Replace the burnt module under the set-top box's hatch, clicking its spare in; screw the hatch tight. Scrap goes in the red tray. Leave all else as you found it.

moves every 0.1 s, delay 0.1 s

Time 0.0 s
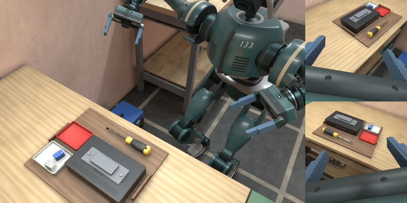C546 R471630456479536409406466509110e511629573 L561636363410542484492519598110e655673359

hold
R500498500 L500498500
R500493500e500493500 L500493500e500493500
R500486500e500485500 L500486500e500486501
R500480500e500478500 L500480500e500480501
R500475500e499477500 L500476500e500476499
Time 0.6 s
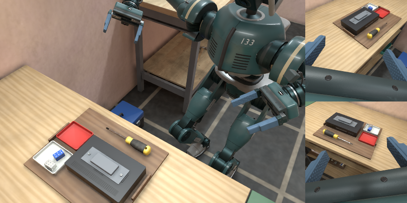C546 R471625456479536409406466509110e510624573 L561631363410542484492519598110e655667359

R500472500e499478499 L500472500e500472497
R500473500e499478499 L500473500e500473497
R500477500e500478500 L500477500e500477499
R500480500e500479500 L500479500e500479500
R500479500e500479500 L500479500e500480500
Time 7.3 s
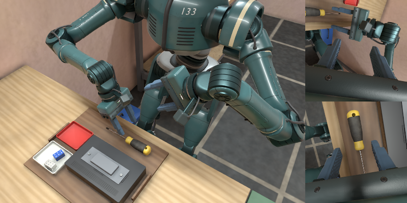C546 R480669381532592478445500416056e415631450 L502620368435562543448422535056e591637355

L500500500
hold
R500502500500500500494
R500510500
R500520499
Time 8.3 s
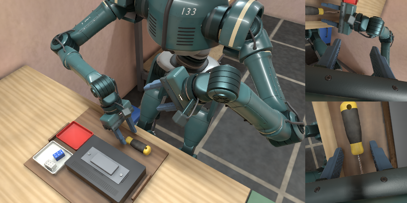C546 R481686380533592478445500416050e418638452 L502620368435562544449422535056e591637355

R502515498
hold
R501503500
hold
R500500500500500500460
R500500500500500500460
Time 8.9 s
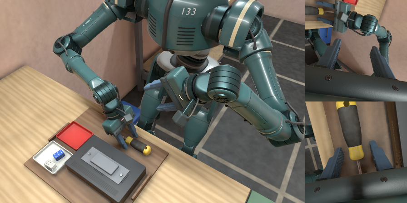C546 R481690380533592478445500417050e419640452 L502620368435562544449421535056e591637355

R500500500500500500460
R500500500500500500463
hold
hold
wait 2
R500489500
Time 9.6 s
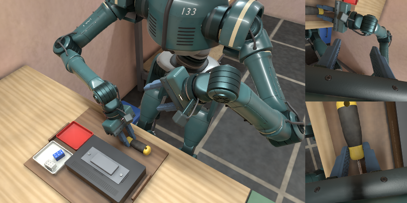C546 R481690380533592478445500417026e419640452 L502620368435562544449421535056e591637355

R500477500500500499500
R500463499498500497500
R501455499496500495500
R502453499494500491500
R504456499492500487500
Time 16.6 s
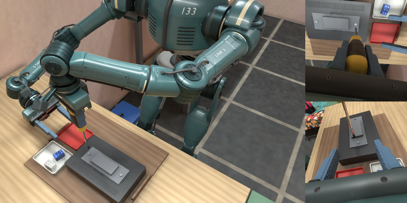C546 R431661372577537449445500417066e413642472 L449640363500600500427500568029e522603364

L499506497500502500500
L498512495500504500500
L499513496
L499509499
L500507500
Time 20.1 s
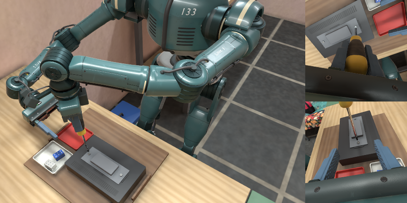C546 R431661372577537449445500417066e413642472 L448643362500600500488500599029e522601364

L501500501500555500500
L501500502500555500500
L501500502500555500500
L501499501500555499500
L501499501500555499500
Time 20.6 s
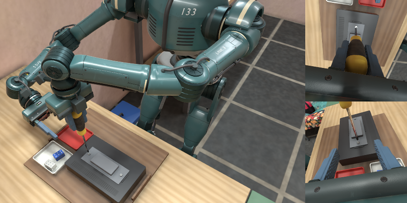C546 R431661372577537449445500417066e413642472 L449643363500600500577500564029e523600363

L501500501500555500500
L502500501500555500500
L502500500500555500500
L502499499499551500500
L501499499499533500500
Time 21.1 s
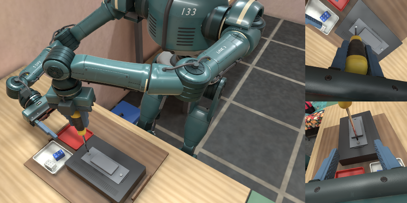C546 R431661372577537449445500417066e413642472 L450643363500600500596500471029e524599362

hold
hold
hold
L501504501
L501507502
L501508501
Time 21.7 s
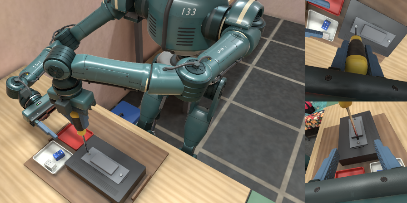C546 R431661372577537449445500417066e413642472 L450644363500600500592500461029e524600362

L500507500500496500500
L499505500501478500500
L498503500500458500500e498506501
L498502500500447500500
L498502500500445500500
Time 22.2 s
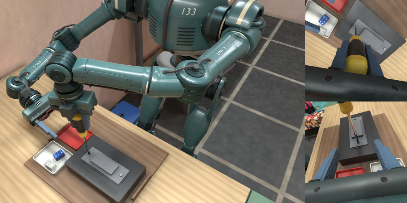C546 R431661372577537449445500417066e413642472 L449646364500600500600500500029e524602363

L499502499500445501500
L499502499500445500500
L499502498501444500500
L499502498501444500500
L500502498500444500500
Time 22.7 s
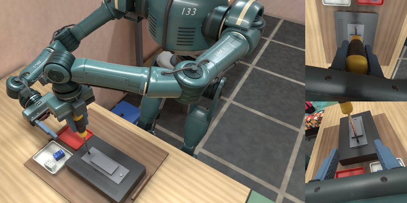C546 R431661372577537449445500417066e413642472 L449646363500600500554500584029e523602363

L500502499500444500500
L500502499500445500500
L501502498501445500500e498507501
L501502498501444500500
L501502499501445500500
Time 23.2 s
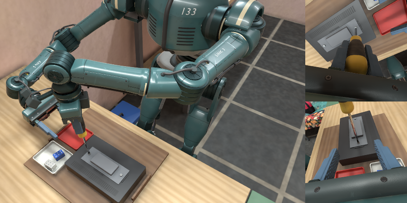C546 R431661372577537449445500417066e413642472 L449646362500600500459500591029e523604363

L501502499500445500500
L502502500501444500500
L502502500501444500500
L502502500501445500500
L502502501501445500500
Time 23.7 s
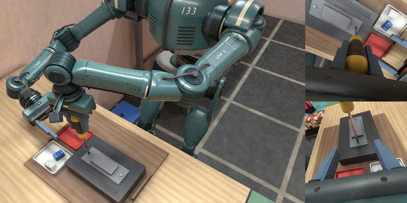C546 R431661372577537449445500417066e413642472 L449646362500600500401500514029e523606363

L502502501501444500500
L502502501501444500500
L501502501501445500500
L501502502501444500500
L501502502501448500500
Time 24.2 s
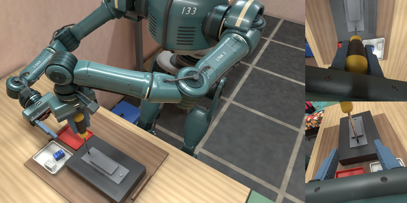C546 R431661372577537449445500417066e413642472 L450646362500600500435500424029e523607363

L501500501500467500500e500506501
L500497501501487500500
L500493500
L500490501500503500500
L500493500499522500500
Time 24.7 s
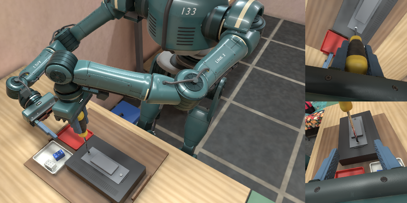C546 R431661372577537449445500417066e413642472 L450644362500600500469500405029e523608363

L499497499500543500500
L499500498500553500500
L498500498500554500500
L498499499500554500500
L498499500500555500500
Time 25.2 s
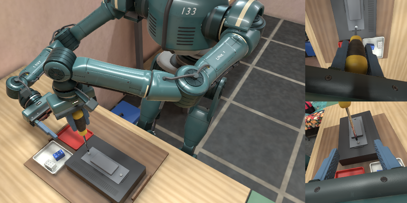C546 R431661372577537449445500417066e413642472 L450643362500600500410500456029e523605363

L498500500499556500500
L498500500499555500500
L498500501500555500500
L499499501500555500500
L499500501500555500500
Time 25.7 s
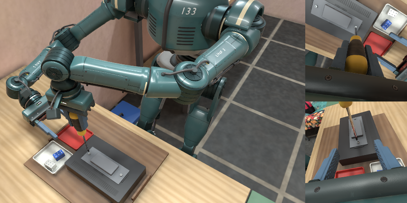C546 R431661372577537449445500417066e413642472 L449643362500600500415500552029e523602363

L499500501500555500500
L499500502500555500500e499500500
L499499502500555500500
L500500502500555500500
L500499502500555500500
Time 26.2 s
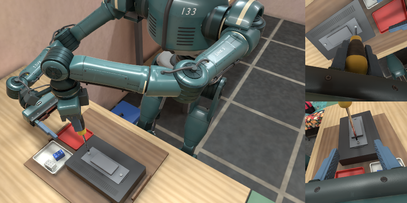C546 R431661372577537449445500417066e413642472 L448643363500600500498500600029e522601364

L501500502499555500500
L501499501499555500500
L502500501500555499500
L502500501500555499500
L501500501500554500500
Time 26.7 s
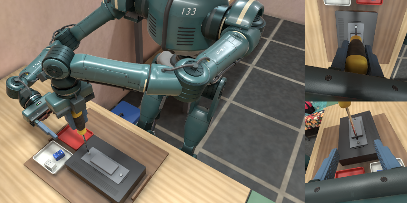C546 R431661372577537449445500417066e413642472 L449643364500600500583500555029e523600363

L501499500500555500500
L502499500500555500500
L502500500500551500500
L501500500500533500500
hold
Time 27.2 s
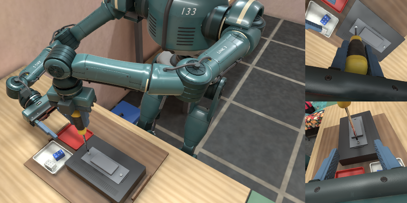C546 R431661372577537449445500417066e413642472 L450643364500600500594501465029e524599362

hold
hold
L501503499
L501507499
L501509500e499509499
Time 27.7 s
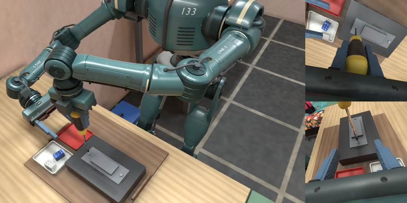C546 R431661372577537449445500417066e413642472 L450645363500600500592500461029e525600362

L500507500500497500500
L499504501500478500500
L498502500500458500500
L498502500500447500500
L498502499500445500500
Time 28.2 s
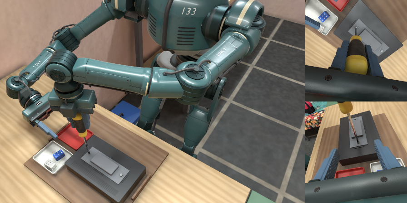C546 R431661372577537449445500417066e413642472 L449646364500600500599500510029e524602362

L499502499500445500500
L499502499500444500500
L499502498500444500500
L499502498501444500500
L500502498500445500500
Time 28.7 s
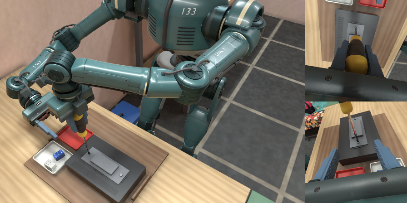C546 R431661372577537449445500417066e413642472 L449646363500600500545500589029e523603363

L500502498500445500500
L501502498500445500500e498506501
L501502498501445500500
L501502498501445500500
L501502498501445500500
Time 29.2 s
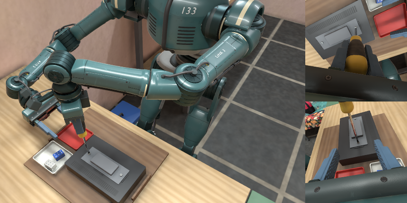C546 R431661372577537449445500417066e413642472 L449646362499600500450500587029e523604363

L502502499501444499500
L502502499501444500500
L502502500501445500500
L502502500501445500500
L502502501501445500500
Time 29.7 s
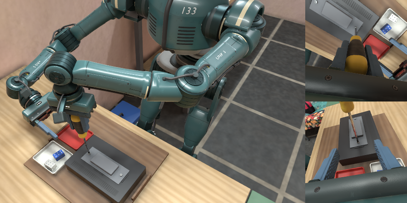C546 R431661372577537449445500417066e413642472 L450646362499600500400499504029e523606363

L502502501501444500500
L502502501501444500500
L502502501501445500500e499509501
L501502501501445500500
L501502502501448500500
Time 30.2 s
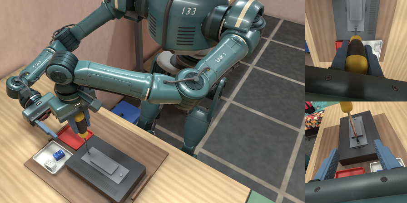C546 R431661372577537449445500417066e413642472 L450646362500600500442500418029e523609363

L501500501501467500500
L500497501500487500500
L500493500
L500490500500503500500
L500493500500522500500
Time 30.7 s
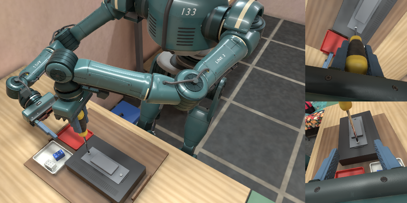C546 R431661372577537449445500417066e413642472 L451644362500600500468500405029e523608363

L499497499500543500500
L499500498500553500500e502487497
L499500498500554500500
L498499499500555500500
L498500500500555500500
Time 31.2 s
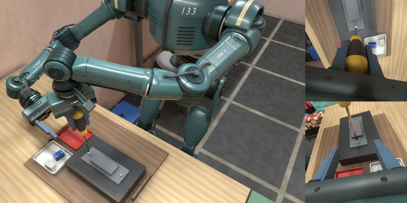C546 R431661372577537449445500417066e413642472 L450643362500600501406500466029e523603363

L498499500499555500500
L498499500499555500500
L498500500500555500500
L498500501500555500500
L499500501500555500500
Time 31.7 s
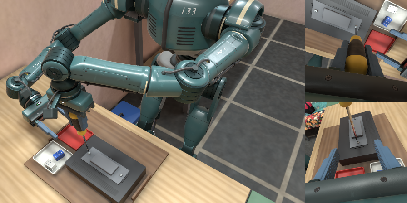C546 R431661372577537449445500417066e413642472 L449643362500600500420500560029e523601363

L499499502500555500500
L499499502500555500500
L499500502499555500500
L500500502499555500500
L501500502500555500500
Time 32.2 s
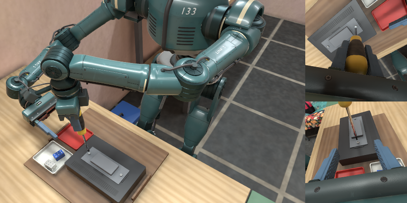C546 R431661372577537449445500417066e413642472 L449643363500600500508500600029e523600363

L501500502500555500500
L501500501500555500500e501502499
L501499501500555499500
L501500501500555499500
L501499501500555500500
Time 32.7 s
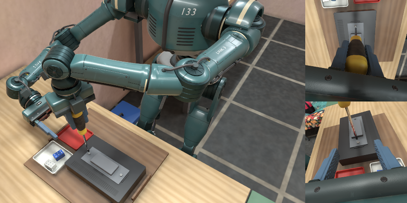C546 R431661372577537449445500417066e413642472 L449643364500600500588500547029e523600363

L502500500500555500500
L502500500499555500500
L502500500499551500500
L501499500500533500500
hold
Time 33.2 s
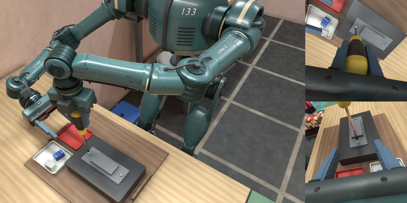C546 R431661372577537449445500417066e413642472 L450643364500600500593500462029e525599362

hold
L500500500
hold
L501504500
L501507500
L500508500
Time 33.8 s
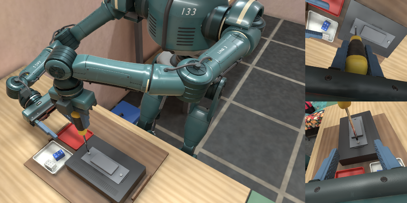C546 R431661372577537449445500417066e413642472 L450645364500600500592500461029e525600362

L500507500500497500500
L499504501500478500500
L499502500500458500500
L498502500500447500500
L498502500500445500500
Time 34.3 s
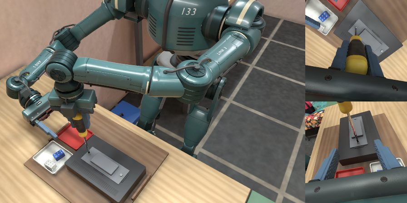C546 R431661372577537449445500417066e413642472 L450646364500600500599500510029e524601362

L498502499500445500500e497505502
L499502498501445500500
L499502498501445500500
L500502498500445500500
L500502499500445500500
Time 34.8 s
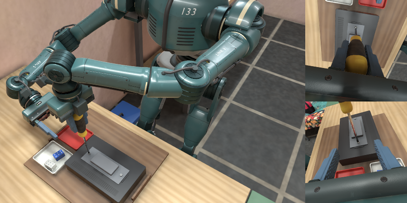C546 R431661372577537449445500417066e413642472 L449646363499600500545500589029e523602363

L500502498501444500500
L500502498501444500500
L501502498501445499500
L501502499501446499500
L502502499501445500500
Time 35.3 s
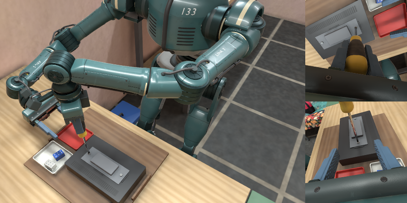C546 R431661372577537449445500417066e413642472 L449646362500600500449500586029e523603363

L502502499501445500500e500508500
L502502499501445500500
L502502500501444499500
L502502500501445500500
L502502500501445500500
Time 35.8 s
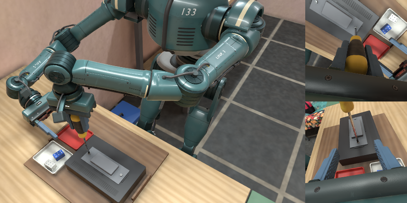C546 R431661372577537449445500417066e413642472 L450646362500600499400500504029e523605363

L502502501501445500500
L502502501501445500500
L502502501501445500500
L502502501501445500500
L502502502501448500500
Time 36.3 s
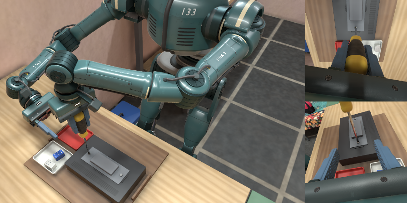C546 R431661372577537449445500417066e413642472 L450646362500600500443500418029e524607363

L501500501501467500500
R500500500 L500497501501487500500
L500493500
L500490501500504500500
L500493499500523500500
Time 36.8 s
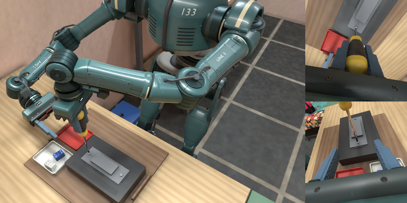C546 R431661372577537449445500417066e413642472 L451643362500600500467500405029e524606363

L499497499500542500500
L499500498499552500500
L499500499499554500500
L499499499500555500500
L498499499500555500500
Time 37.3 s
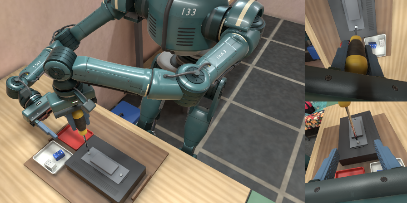C546 R431661372577537449445500417066e413642472 L450643362500600500406500466029e524603363

L498500500500555500500
L498500500499556500500
L498500500499555500500
L498499501500555500500
L498499502500555500500e498500501
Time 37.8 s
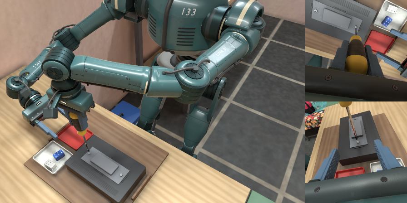C546 R431661372577537449445500417066e413642472 L449643362500600500421500561029e523601363

L499500502500555500500
L499500502500555500500
L499500502499555500500
L500499502499555500500
L501500502500555500500
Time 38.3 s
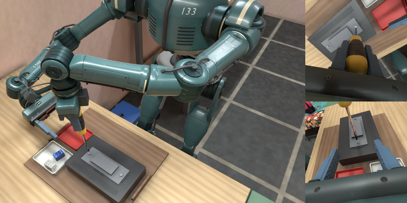C546 R431661372577537449445500417066e413642472 L449643363500600500508500600029e523601363

L501500501500555499500
L501500501500555499500
L501499502500555500500
L501500501500555500500
L502500500500555500500
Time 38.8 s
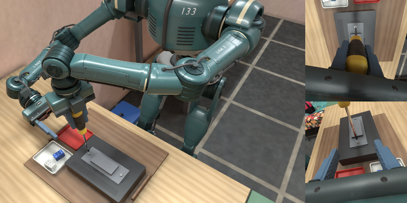C546 R431661372577537449445500417066e413642472 L449643364500600500588500547029e523600363

L502500500500555500500
L502499500500555500500
L502499500499551500500
L501500500499532500500
L501500500500513499500
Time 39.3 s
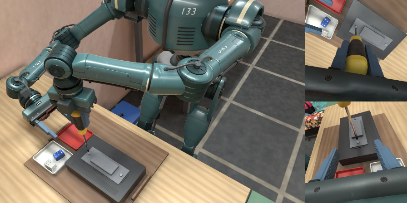C546 R431661372577537449445500417066e413642472 L450643364499600500593500463029e525599362

hold
L500499500500500500500
L499500500
L499503500
L499507501
L500508501
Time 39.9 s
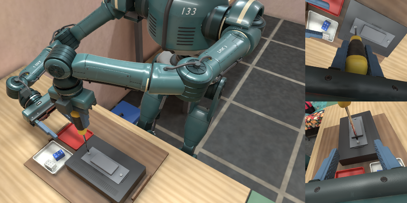C546 R431661372577537449445500417066e413642472 L450644364500600500592500461029e524600362

L500507500500496500500e499508500
L499504500500478500500
L498502500500458500500
L498502500500447500500
L499502499501444501500
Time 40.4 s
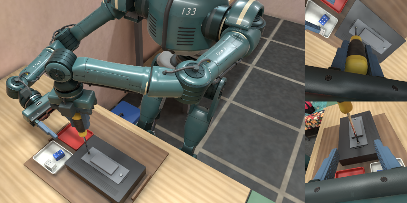C546 R431661372577537449445500417066e413642472 L449646364500600500600500500029e523601363

L499502499501445501500
L499502499501445500500
L498502499500445500500
L499502499500445500500
L500502498501444500500
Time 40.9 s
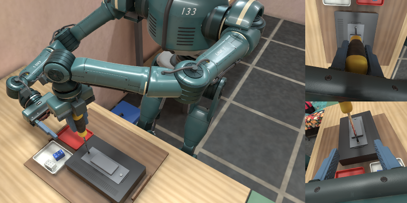C546 R431661372577537449445500417066e413642472 L449646363500600499554501584029e523602363

L500502498501444500500
L500502498501445500500
L500502499501445500500e500506501
L501502499501445500500
L501502499501444500500
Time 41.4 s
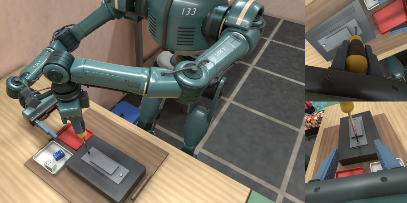C546 R431661372577537449445500417066e413642472 L449646362500600500459500591029e523603363

L502502499501444500500
L502502500501444500500
L502502500501445500500
L502502500501445500500
L502502501501445500500
